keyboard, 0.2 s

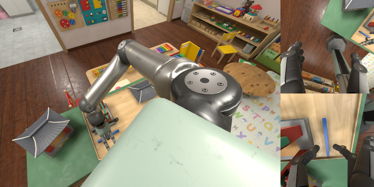R -207 755 250, 1 100 -1, 51 -1 -86, 36, tips 0 -31 145, 23 98 133, 0 23 147, -23 100 131. L -440 392 -94, 0 100 0, 57 0 82, 126, tips 0 76 145, 23 -74 147, 0 -74 147, -23 -74 147. Base. Head -55 53. Camera 834, 0 80 60, 100 0 0

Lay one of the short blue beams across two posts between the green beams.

R> a1 f4 s1 x20 thumb 0 4 -1 index 0 -1 1 middle 0 -6 -3 ring 0 -1 1
